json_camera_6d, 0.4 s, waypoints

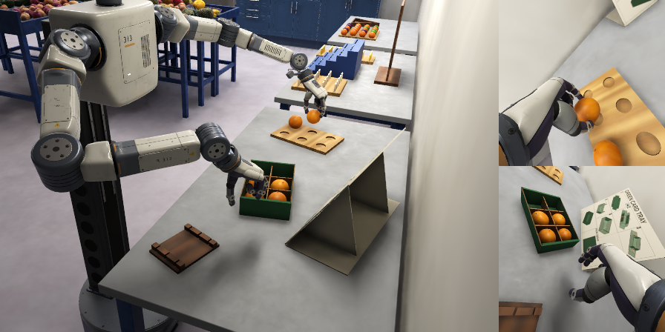R -12 83 1100, -4 87 50, 85 -23 47, 60, tips 15 9 124, 23 84 125, 6 84 125, -10 41 66, -22 39 60. L 273 -224 1737, -4 86 50, -83 -31 47, 33, tips 15 -14 124, 15 -79 125, 6 -44 63, -10 -42 56, -22 -42 51. Base. Camera 1624, 4 -87 -50
{"right": {"position": [-0.012, 0.083, 1.100], "rotation": [-0.527, -0.442, 0.726, 0.849, -0.233, 0.474], "gripper": 0.060, "thumb": [0.015, 0.009, 0.124], "index": [0.023, 0.084, 0.125], "middle": [0.006, 0.084, 0.125], "ring": [-0.010, 0.041, 0.066], "little": [-0.022, 0.039, 0.060]}, "left": {"position": [0.273, -0.224, 1.737], "rotation": [-0.558, 0.396, -0.729, -0.829, -0.311, 0.465], "gripper": 0.033, "thumb": [0.015, -0.014, 0.124], "index": [0.015, -0.079, 0.125], "middle": [0.006, -0.044, 0.063], "ring": [-0.010, -0.042, 0.056], "little": [-0.022, -0.042, 0.051]}, "base": [0.000, 0.000, 0.000]}

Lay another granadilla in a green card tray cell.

{"right": {"position": [-0.013, 0.083, 1.099], "rotation": [-0.527, -0.442, 0.726, 0.849, -0.233, 0.474], "gripper": 0.060, "thumb": [0.015, 0.009, 0.124], "index": [0.023, 0.084, 0.125], "middle": [0.006, 0.084, 0.125], "ring": [-0.010, 0.041, 0.065], "little": [-0.021, 0.039, 0.060]}, "left": {"position": [0.214, -0.167, 1.596], "rotation": [-0.661, 0.350, -0.664, -0.749, -0.359, 0.557], "gripper": 0.018, "thumb": [0.016, -0.026, 0.122], "index": [0.016, -0.067, 0.124], "middle": [0.006, -0.044, 0.063], "ring": [-0.010, -0.042, 0.056], "little": [-0.021, -0.041, 0.052]}, "base": [0.000, 0.000, 0.000]}
